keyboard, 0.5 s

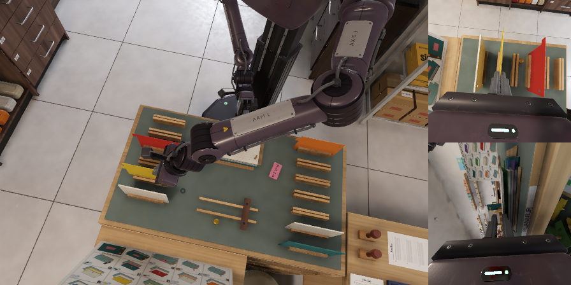R 171 936 474, 2 9 -100, 1 100 9, 10. L -121 840 272, -49 87 10, 19 0 98, 1. Base. Camera 988, 5 91 40, 100 -6 0

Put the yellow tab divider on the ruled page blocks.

R> a17 r50 w26 k4 q4 j1 z16 L> d59 r81 w14 i7 q2 j2 x1
